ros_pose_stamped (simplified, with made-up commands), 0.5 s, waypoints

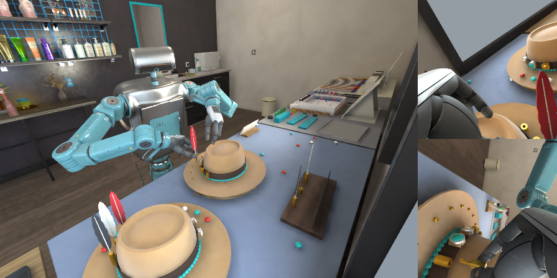R 527 -105 921, 64 44 -63, -52 85 6, 1, tips 15 35 124, 16 56 126, 7 45 63. L 576 -58 986, -2 -34 -94, -95 29 -9, 18, tips 15 -23 124, 15 -70 125, 6 -43 74. Base. Camera 1061 -540 1320, -64 63 -44, 72 69 -6
right_pose: {position: {x: 0.5273, y: -0.1052, z: 0.9211}, orientation: {x: -0.234, y: 0.871, z: 0.145, w: 0.407}}
right_gripper: {position: 0.0006}
right_thumb: {thumb_x: 0.0153, thumb_y: 0.0347, thumb_z: 0.1241}
right_index: {index_x: 0.0160, index_y: 0.0557, index_z: 0.1257}
right_middle: {middle_x: 0.0067, middle_y: 0.0448, middle_z: 0.0630}
left_pose: {position: {x: 0.5761, y: -0.0577, z: 0.9864}, orientation: {x: 0.581, y: -0.796, z: 0.134, w: 0.108}}
left_gripper: {position: 0.0183}
left_thumb: {thumb_x: 0.0148, thumb_y: -0.0234, thumb_z: 0.1237}
left_index: {index_x: 0.0151, index_y: -0.0703, index_z: 0.1251}
left_middle: {middle_x: 0.0062, middle_y: -0.0431, middle_z: 0.0740}
base: {forward: 0.0000, left: 0.0000, turn_left: 0.000}

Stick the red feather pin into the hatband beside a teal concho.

right_pose: {position: {x: 0.5372, y: -0.0964, z: 0.9108}, orientation: {x: -0.280, y: 0.862, z: 0.147, w: 0.396}}
right_gripper: {position: 0.0003}
right_thumb: {thumb_x: 0.0176, thumb_y: 0.0480, thumb_z: 0.1199}
right_index: {index_x: 0.0180, index_y: 0.0418, index_z: 0.1206}
right_middle: {middle_x: 0.0066, middle_y: 0.0447, middle_z: 0.0636}
left_gripper: {position: 0.0186}
left_thumb: {thumb_x: 0.0149, thumb_y: -0.0232, thumb_z: 0.1237}
left_index: {index_x: 0.0149, index_y: -0.0701, index_z: 0.1250}
left_middle: {middle_x: 0.0062, middle_y: -0.0432, middle_z: 0.0743}
base: {forward: 0.0003, left: 0.0001, turn_left: 0.000}
